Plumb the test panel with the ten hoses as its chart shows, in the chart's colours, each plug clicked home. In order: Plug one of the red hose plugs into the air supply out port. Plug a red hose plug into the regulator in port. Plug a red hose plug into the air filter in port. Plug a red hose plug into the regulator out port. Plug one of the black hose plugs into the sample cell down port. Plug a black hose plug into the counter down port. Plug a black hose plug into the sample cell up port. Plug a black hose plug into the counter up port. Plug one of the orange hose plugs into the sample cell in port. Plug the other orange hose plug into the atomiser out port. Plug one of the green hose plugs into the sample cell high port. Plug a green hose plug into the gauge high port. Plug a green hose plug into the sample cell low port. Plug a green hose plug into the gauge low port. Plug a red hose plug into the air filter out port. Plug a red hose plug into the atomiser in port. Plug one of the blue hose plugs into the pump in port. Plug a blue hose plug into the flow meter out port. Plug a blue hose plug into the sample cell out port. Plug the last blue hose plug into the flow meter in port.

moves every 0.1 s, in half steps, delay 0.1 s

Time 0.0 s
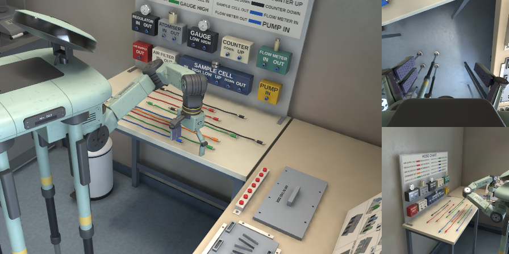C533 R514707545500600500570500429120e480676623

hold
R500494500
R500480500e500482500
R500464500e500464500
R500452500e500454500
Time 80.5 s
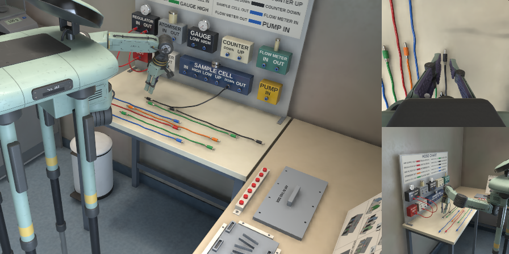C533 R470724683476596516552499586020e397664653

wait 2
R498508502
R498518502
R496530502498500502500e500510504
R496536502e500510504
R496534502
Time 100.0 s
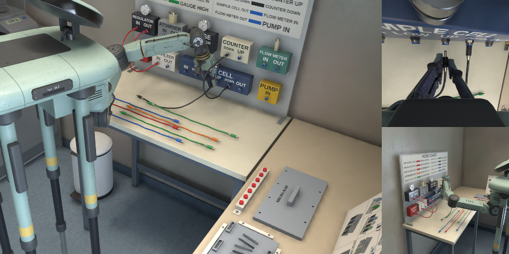C533 R541713684536592513584474452011e433680663

R502500502
R504500506498502500500
R505500510
R507498512
R507498512
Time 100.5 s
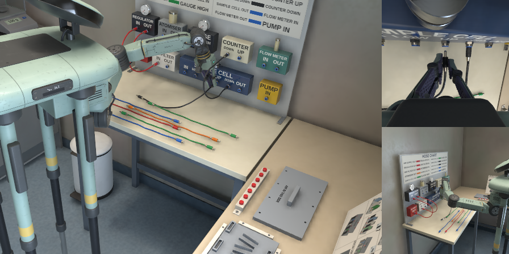C533 R542713685536593512583474451011e434681663

R507500512
R507500514
R509500518502500498500
R511502523504500498500
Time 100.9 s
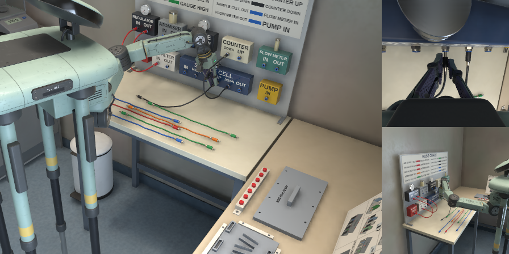C533 R543713688535593511583474451011e437681662

R514502529506500496500
R514502529508498496500
R516504533e500496498
R513504527508498494500
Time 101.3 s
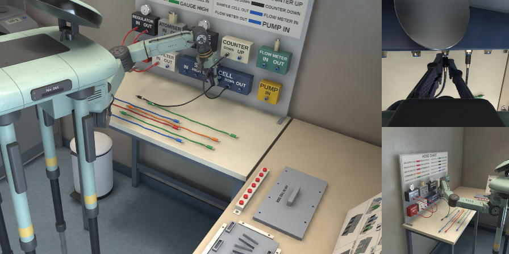C533 R544713690535593511583474450011e439681662

hold
hold
R509502518506498496500
R505502510504498498500
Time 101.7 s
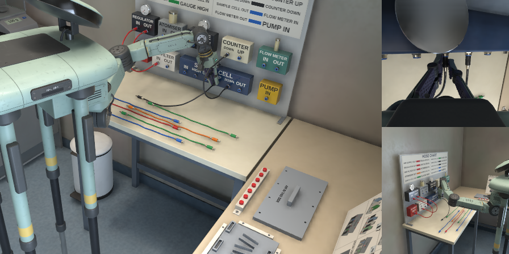C533 R544713690536593512583474450011e438680662

R502500502502498498500
R498500496500498498500
R498500494
R498500496498498500500
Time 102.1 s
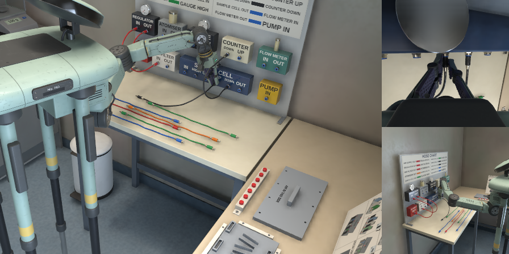C533 R544713690536592512583474451011e437680662

hold
hold
R498500496500500502510
R500500498500500502508
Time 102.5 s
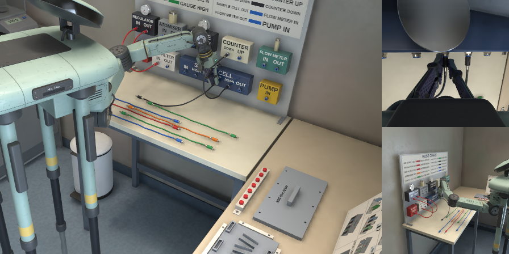C533 R544713690536592512583474451011e437681662

hold
R500500500
hold
hold
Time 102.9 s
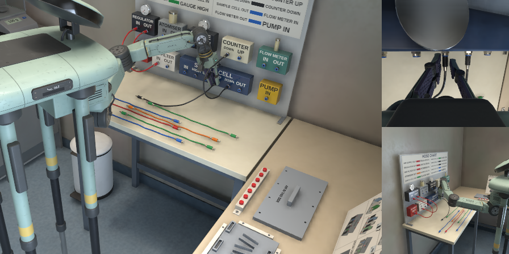C533 R544713690536593512583474451019e438680662

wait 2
R498496498
R494490496
R488482493500498500500
R480478491500496500500
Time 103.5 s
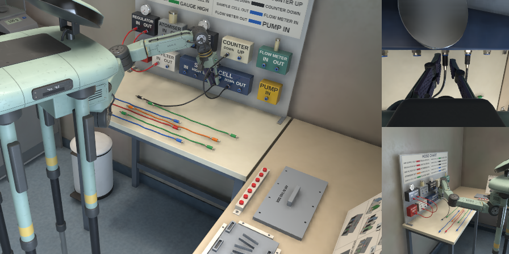C533 R544712689536593512583474451020e437680662

R470480492500488502500
R460486492500480504500e466478498
R454496494502472504500e466476498
R450502497502466506500e464480496
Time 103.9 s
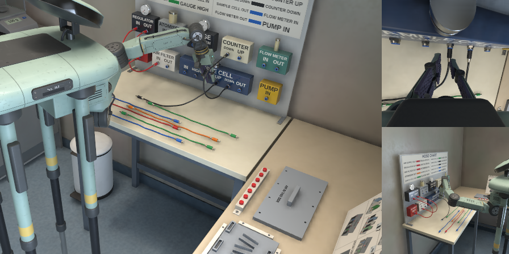C533 R536707687533593517589476461020e429675662

R448504497500464506500e468480496
R446504499500462508500
R444506499500462508500
R444508497500462508500
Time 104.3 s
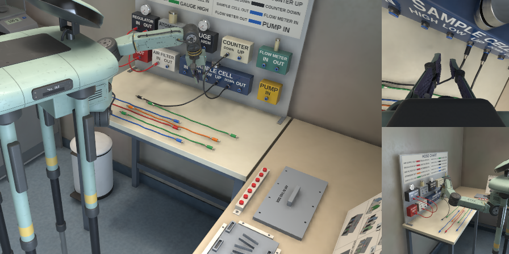C533 R526708687524594525597480484020e424672661

R440510497500462506500
R436512499498464506500
R428514500498462508500e464486492
R428516500498462508500e461484490
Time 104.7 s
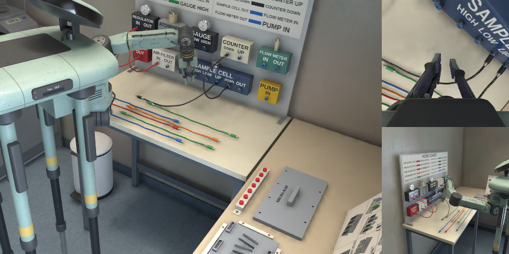C533 R513710686511595530598484512020e417670660

R428518500498464506500e461490490
R424520500496462506500
R424518500496462506500
R424518500496462506500
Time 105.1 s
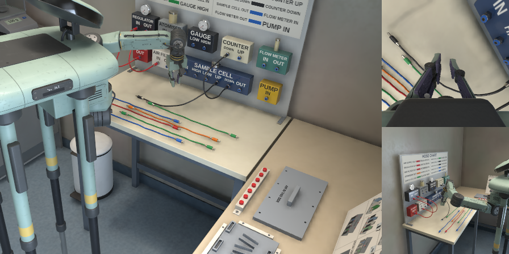C533 R496714686498595530591489540020e408668658

R422520500496462506500
R418522500496462506500e455494484
R418520500496464506500
R416520500494462506500
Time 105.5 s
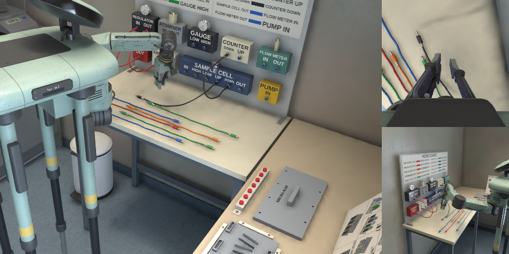C533 R479719686487596526577494564020e399668655

R424520500494466506500
R436518499496472504500
R452512498496480504500
R472508499498488502500
